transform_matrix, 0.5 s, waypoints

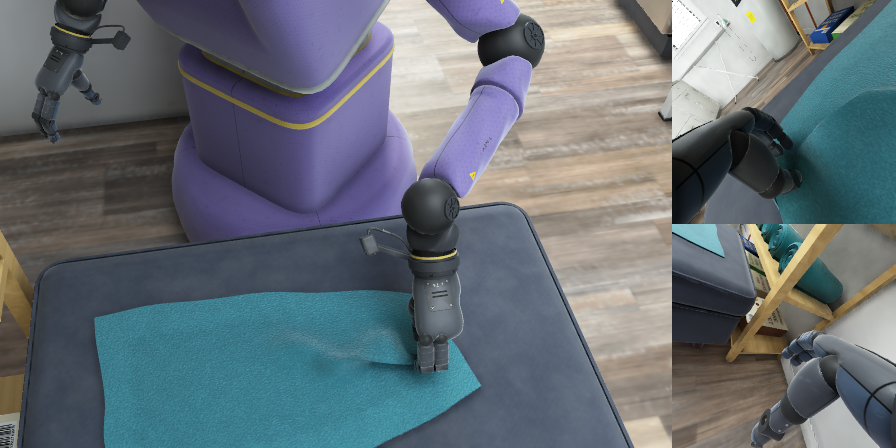R 422 -131 517, 0 0 -100, 100 0 0, 83, tips 17 -11 104, 26 92 107, 7 92 107. L 448 575 484, 1 1 -100, -71 -70 -2, 27, tips 17 -19 105, 26 -61 106, 7 -61 106. Camera 923 760 1341, -53 -36 -77, -57 82 0
right matrix: 0.000 1.000 0.000 0.422 1.000 0.000 -0.002 -0.131 -0.002 0.000 -1.000 0.517; gripper: 0.083; thumb: 0.017 -0.011 0.104; index: 0.026 0.092 0.107; middle: 0.007 0.092 0.107
left matrix: 0.705 -0.710 0.011 0.448 -0.710 -0.705 0.011 0.575 0.000 -0.015 -1.000 0.484; gripper: 0.027; thumb: 0.017 -0.019 0.105; index: 0.026 -0.061 0.106; middle: 0.007 -0.061 0.106

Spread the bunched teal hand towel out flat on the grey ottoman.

right matrix: 0.000 1.000 -0.001 0.422 1.000 0.000 -0.001 -0.131 -0.001 -0.001 -1.000 0.517
left matrix: 0.704 -0.708 0.058 0.416 -0.710 -0.702 0.053 0.558 0.003 -0.078 -0.997 0.524; gripper: 0.026
